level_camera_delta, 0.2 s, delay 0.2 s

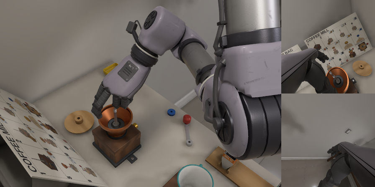R 650 285 955, 0 100 0, -13 0 99, 96, tips 15 -12 123, 26 105 124, 5 106 125, -16 106 122, -40 102 103. L -56 487 466, -12 99 12, 72 0 70, 96, tips 15 13 123, 26 -106 124, 5 -106 125, -11 -40 66, -27 -38 59. Base. Camera 1455, 1 70 71, 100 -2 0

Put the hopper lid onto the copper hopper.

L500500500500500500476t500500500i500501500m500562453r500500499l500500499
